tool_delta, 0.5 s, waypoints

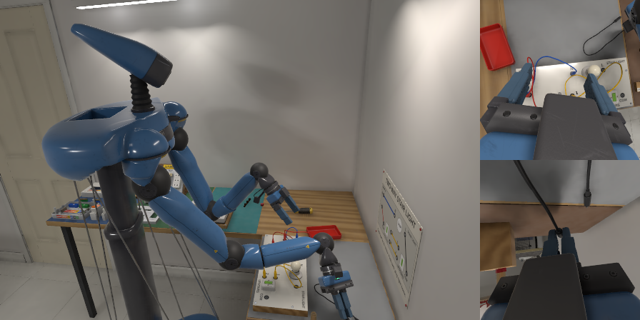R 291 823 714, 19 74 -64, 97 -4 24, 10. L 175 666 1062, 56 78 -28, -44 0 -90, 89. Base. Camera 888, -2 36 93, 100 6 0

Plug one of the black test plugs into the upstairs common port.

R418514349461532540490 L519543518495500507500 B500500500
